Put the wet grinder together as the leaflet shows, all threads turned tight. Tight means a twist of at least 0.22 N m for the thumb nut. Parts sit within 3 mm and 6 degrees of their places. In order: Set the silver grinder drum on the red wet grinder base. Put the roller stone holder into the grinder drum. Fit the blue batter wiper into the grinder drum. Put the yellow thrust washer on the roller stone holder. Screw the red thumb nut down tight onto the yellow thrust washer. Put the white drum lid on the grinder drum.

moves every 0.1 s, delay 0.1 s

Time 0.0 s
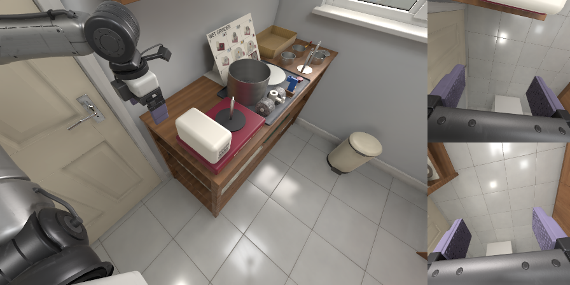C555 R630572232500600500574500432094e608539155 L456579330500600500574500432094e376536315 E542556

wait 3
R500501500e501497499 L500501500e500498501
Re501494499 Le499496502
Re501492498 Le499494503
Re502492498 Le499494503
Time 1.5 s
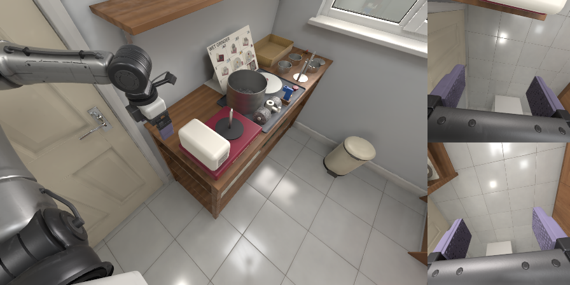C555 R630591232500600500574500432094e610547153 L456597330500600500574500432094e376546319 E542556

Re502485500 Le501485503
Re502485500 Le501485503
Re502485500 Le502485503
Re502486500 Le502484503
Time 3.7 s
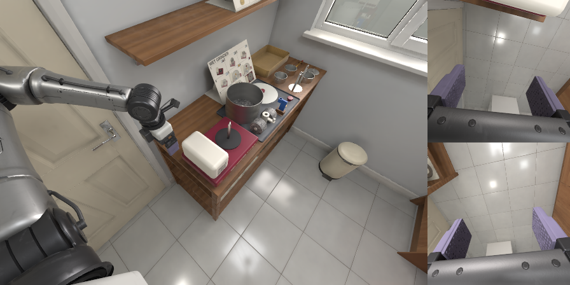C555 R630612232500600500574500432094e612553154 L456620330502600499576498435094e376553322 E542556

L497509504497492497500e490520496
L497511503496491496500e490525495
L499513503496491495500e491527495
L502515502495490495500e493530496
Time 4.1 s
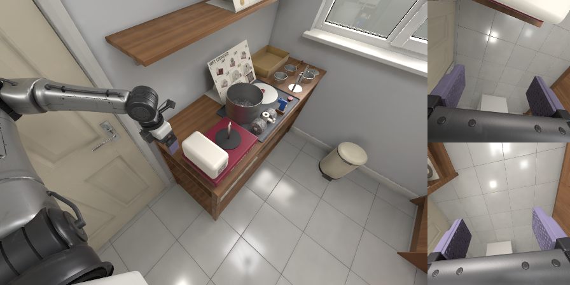C555 R630613232500600500574500432094e612553154 L454624332507600495583492445094e373560320 E542556

L505517501494490495500e496535497
Re500501501 L509520499493491495500e499539498
L514521497493492495500e503541500
L521521495493493495500e509542503
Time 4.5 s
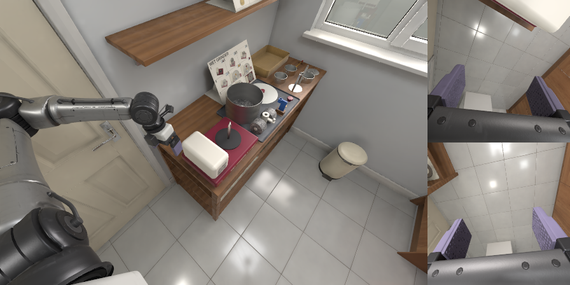C555 R630613232500600500574500432094e612553154 L456630332514598488588482457094e371574319 E542556

L526522493492494495500e515542505
L532521491492495495500e521542507
L538519488492497495500e527540509
L543517485492499496500e534539511
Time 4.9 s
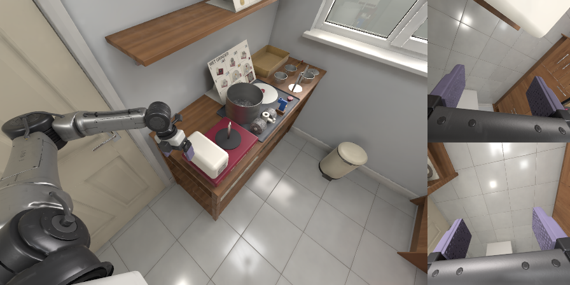C555 R630612232500600500574500432094e612553154 L468640329523595478590471468094e377591321 E542556

L547514483493502497500e540535513
L551511481494503498500e546529515
L553508478495505499500e550523517
L554504477497506500500e554517517
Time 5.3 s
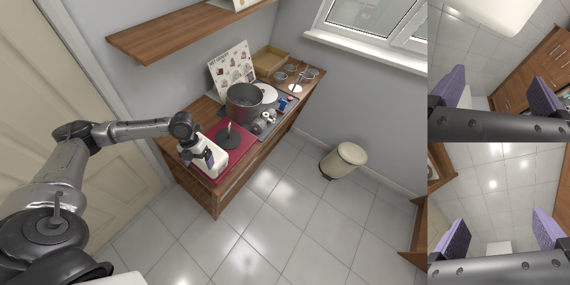C555 R630613232500600500574500432094e612553154 L488646321525591468588465469094e393606326 E542556

L552501476499507501500e557511516
L551497475501508502500e558503516
L548496475503509502500e558496515
L545494476505509503500e558491513
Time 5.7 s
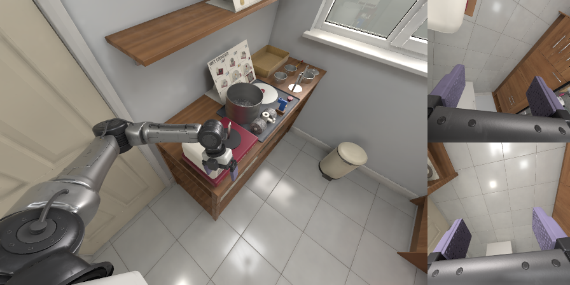C555 R630612232500600500574500432094e612553154 L509646311520592465585466460094e416611332 E542556

L541494477506509503500e556487510
L536493479507508504500e554483508
L532493481509508504500e551479506
L528493484510507504500e547476504
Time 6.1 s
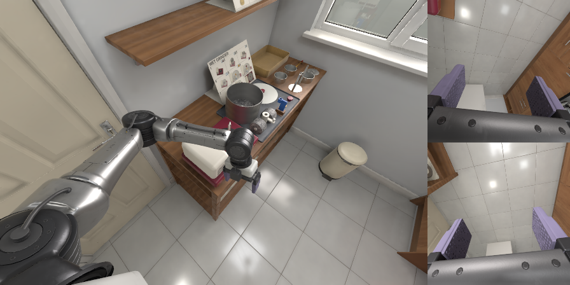C555 R630612232500600500574500432094e612553154 L526643301511595472581475447094e439606336 E542556

L525493487510506504500e543476501
L521493489510505503500e537476500
L517494491510505503500e533475499
L514495494509504503500e528478498
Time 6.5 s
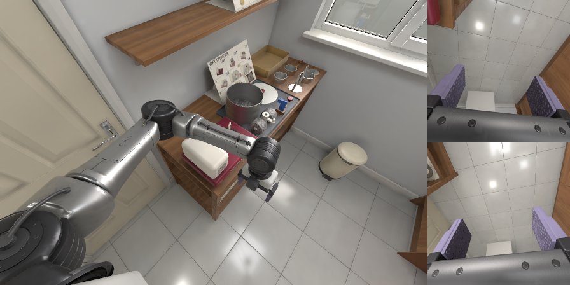C555 R630612232500600500574500432094e612553154 L535641296505599483577486438094e458596337 E542556

L512495496509503502500e524480497
L510496497507503501500e519483497
L507496499506502501500e515486497
L505498500504501501500e509493498
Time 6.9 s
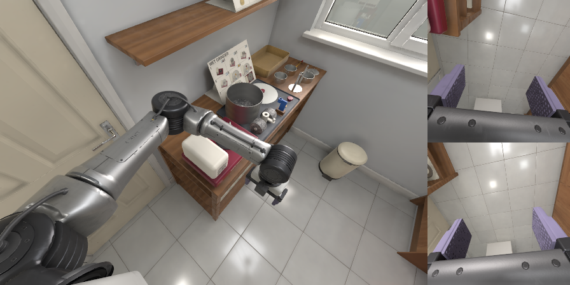C555 R630612232500600500574500432094e612553154 L540639294501600497574497433094e468588336 E542556

L503498499e507495498
L501500499501500501500e503499499
Le501499500
hold
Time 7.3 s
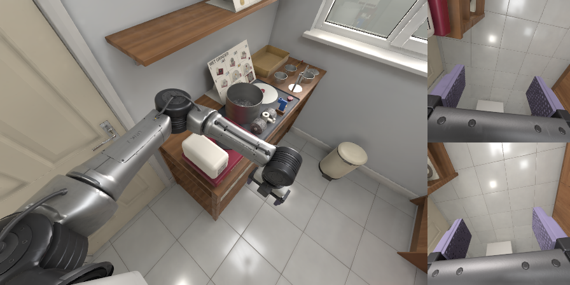C555 R630612232500600500574500432094e612553154 L541638294500600500574500432094e471585335 E542556

hold
hold
R498501501
R493505505499500500500
R486510511498499499500e503507511
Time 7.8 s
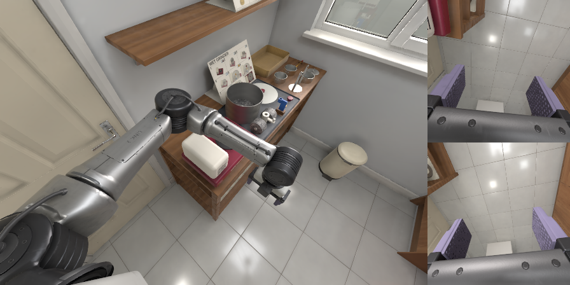C555 R630612232500600500574500432094e612553154 L541638294500600500574500432094e471585335 E542556

R479516517497499498500e505514518
R471521520497499498500e505516522
R463525523497499499500e505521526
R457527525498499499500e504525529
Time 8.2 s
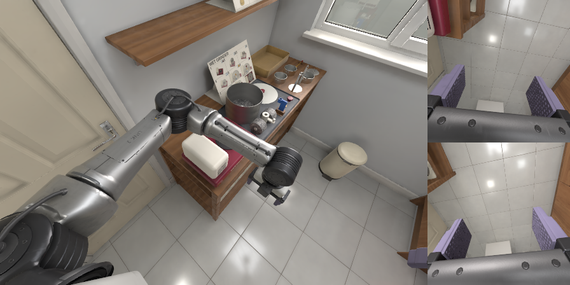C555 R621619239502600496574496433094e613558160 L541638294500600500574500432094e471585335 E542556

R452528525e503531529
R450527523501499500500e501533527 Le500500500
R451525521502500501500e499533526
R454522518503501501500e497535523
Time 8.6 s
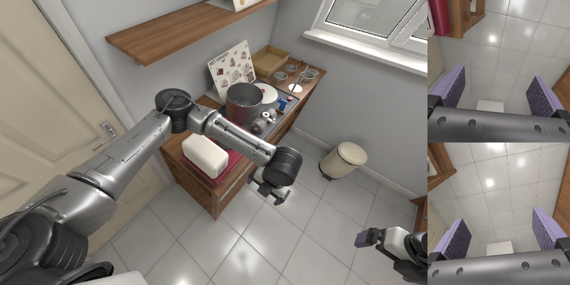C555 R603630249503600495575494434094e615570172 L541638294500600500574500432094e471585335 E542556

R459517514503501502500e496532518
R467513510503501502500e496525513
R477508507503501502500e497517508 L500500500
R487504503e498510504
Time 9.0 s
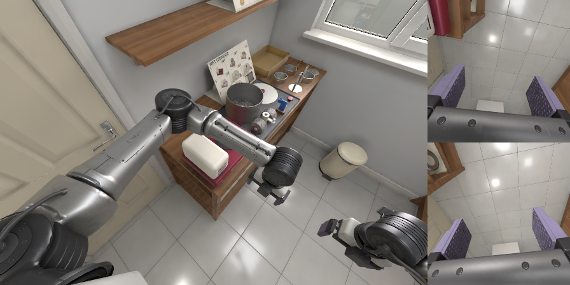C555 R586637255501600499574498433094e614582179 L541638294500600500574500432094e471585335 E542556

R496501501
hold
hold
hold
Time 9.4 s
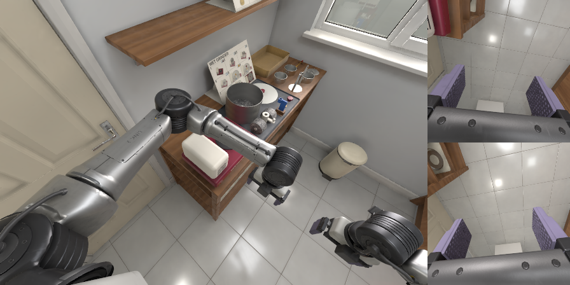C555 R583638256500600500574500432094e613585180 L541638294500600500574500432094e471585335 E542556

hold
B500500497
B500500492
B500500486
B500500482
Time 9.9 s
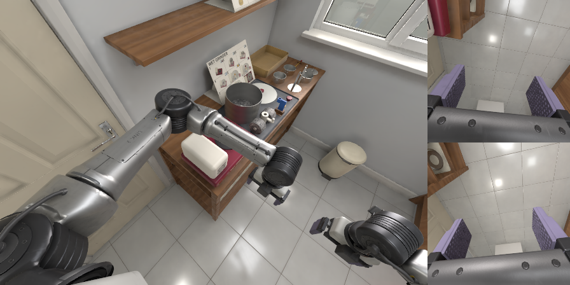C555 R583638256500600500574500433094e613584180 L541638294500600500574500432094e471585335 E542556

B500500477
B500500472
B500500466
B500500461
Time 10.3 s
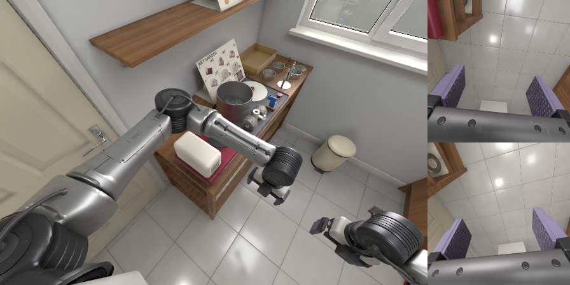C555 R583638256500600500574500433094e613584180 L541638294500600500574500432094e471585335 E542556

B500500457
B500500453
B500500448
B500500444
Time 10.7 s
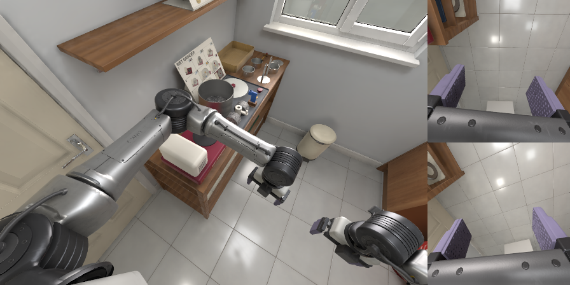C555 R583638256500600500574500433094e613584180 L541638294500600500574500432094e471585335 E542556

B500500439
B500500436
B500500432
B500500429
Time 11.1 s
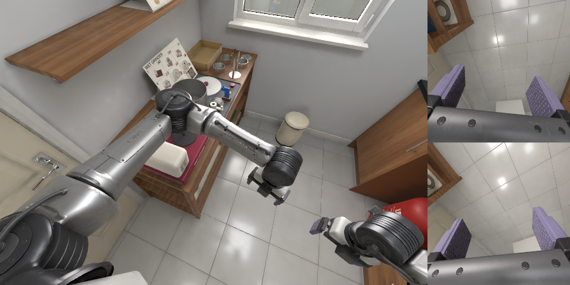C555 R583638256500600500574500433094e613584180 L541638294500600500574500432094e471585335 E542556

B500500425
B500500423
B500500420
B500500418
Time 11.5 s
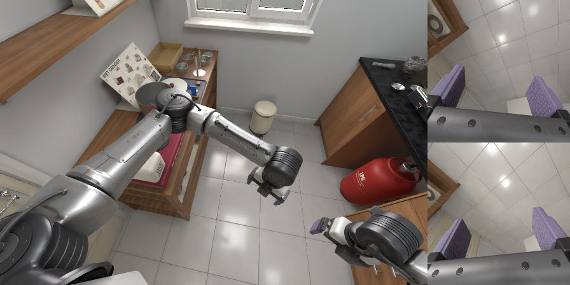C555 R583638256500600500574500433094e612584176 L541638294500600500574500432094e475585335 E542556

B500500415
B500500413
B500500412
B500500410
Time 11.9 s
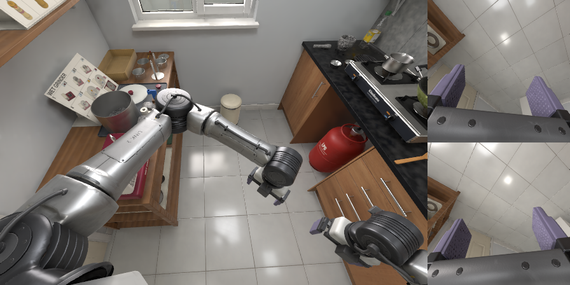C555 R583638256500600500574500433094e613584180 L541638294500600500574500432094e471585335 E542556

B500500409
B500500408
B500500408
B500500409
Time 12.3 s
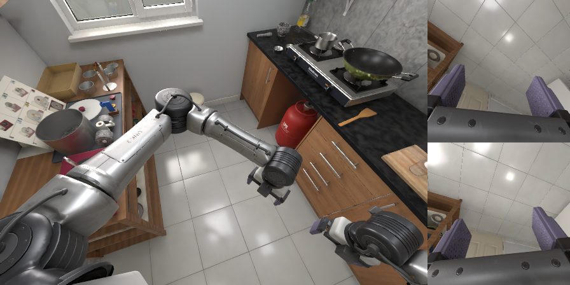C555 R583638256500600500574500433094e613584180 L541638294500600500574500432094e471585335 E542556

B500500409
B500500408
B500500409
B500500409
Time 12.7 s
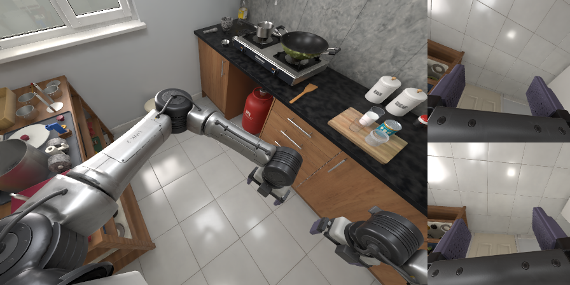C555 R583638256500600500574500433094e613584180 L541638294500600500574500432094e471585335 E542556

B500500412
B500500413
B500500415
B500500416
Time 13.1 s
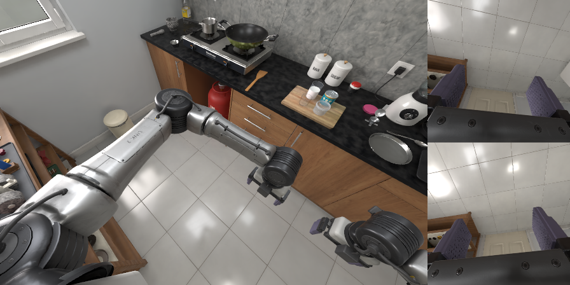C555 R583638256500600500574500433094e613584180 L541638294500600500574500432094e471585335 E542556

B500500419
B500500422
B500500425
B500500428
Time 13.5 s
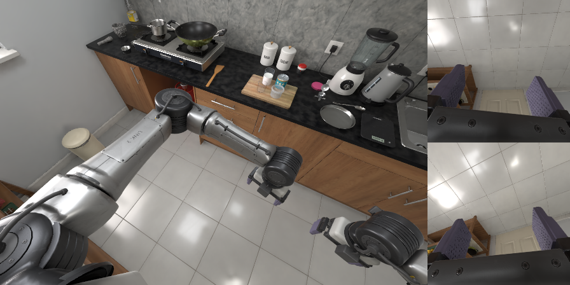C555 R583638256500600500574500433094e613584180 L541638294500600500574500432094e471585335 E542556

B500500431
B500500435
B500500438
B500500443
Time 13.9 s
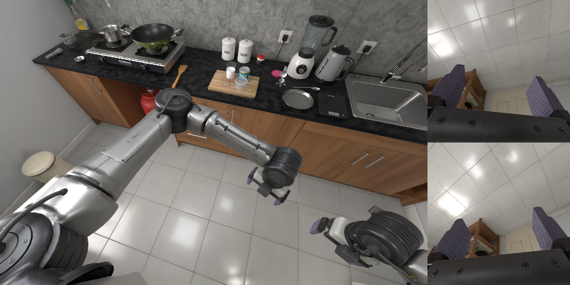C555 R583638256500600500574500433094e613584180 L541638294500600500574500432094e471585335 E542556

B500500447
B500500451
B500500455
B500500460
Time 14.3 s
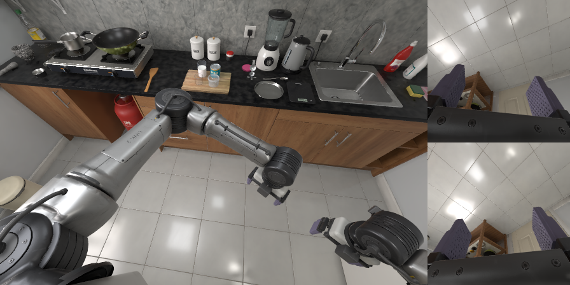C555 R583638256500600500574500433094e613584178 L541638294500600500574500432094e473585335 E542556

B500500465
B500500470
B500500475
B500500480
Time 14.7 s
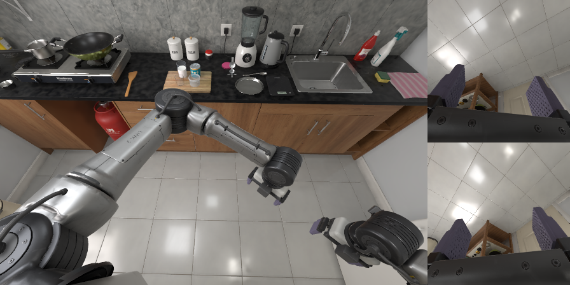C555 R583638256500600500574500433094e613584179 L541638294500600500574500432094e472585335 E542556

B500500485
B500500490
hold
B500500497
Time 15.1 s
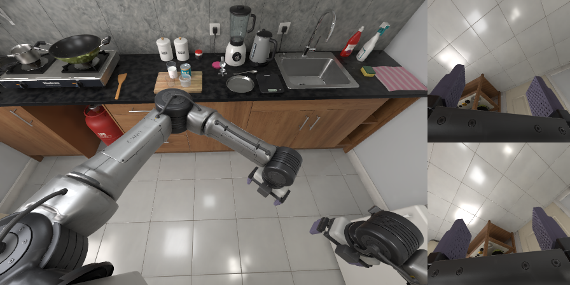C555 R583638256500600500574500433094e613584180 L541638294500600500574500432094e471585335 E542556

B500500495
B500500489
B500500484
B500500478
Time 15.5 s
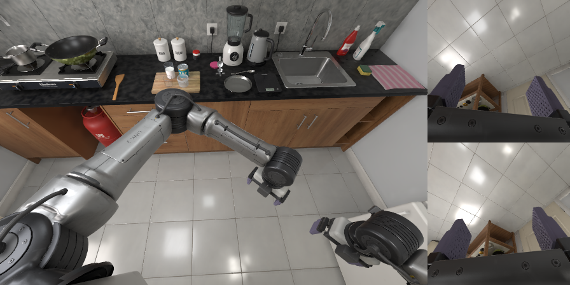C555 R583638256500600500574500433094e613584180 L541638294500600500574500432094e471585335 E542556

B500500473
B500500468
B500500464
B500500459
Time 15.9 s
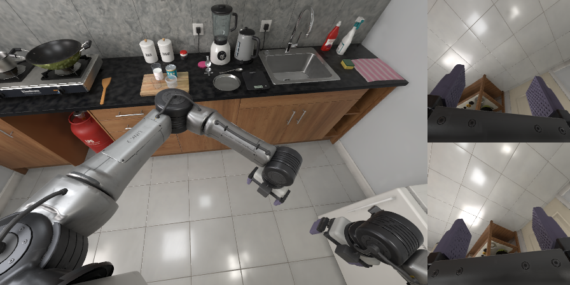C555 R583638256500600500574500433094e613584180 L541638294500600500574500432094e471585335 E542556

B500500454
B500500449
B500500446
B500500441
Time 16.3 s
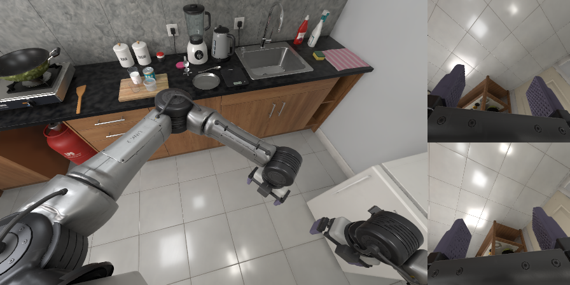C555 R583638256500600500574500433094e613584178 L541638294500600500574500432094e473585335 E542556

B500500437
B500500434
B500500430
B500500427
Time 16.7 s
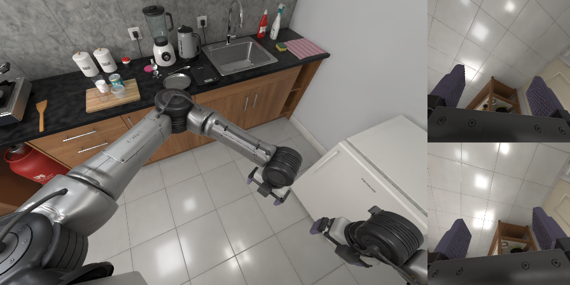C555 R583638256500600500574500432094e613584180 L541638294500600500574500432094e471585335 E542556

B500500424
B500500421
B500500418
B500500416
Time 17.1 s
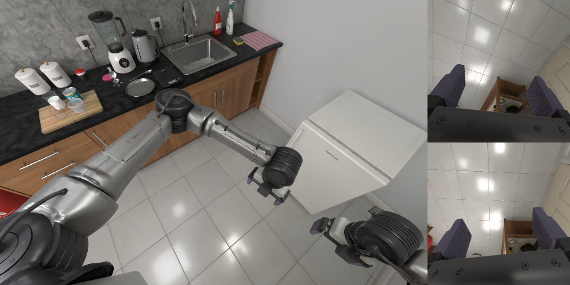C555 R583638256500600500574500433094e612584176 L541638294500600500574500432094e475585335 E542556

B500500414
B500500412
B500500411
B500500410
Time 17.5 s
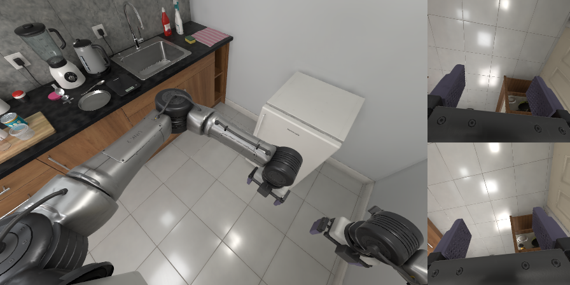C555 R583638256500600500574500433094e613584180 L541638294500600500574500432094e471585335 E542556

B500500409
B500500408
B500500408
B500500408
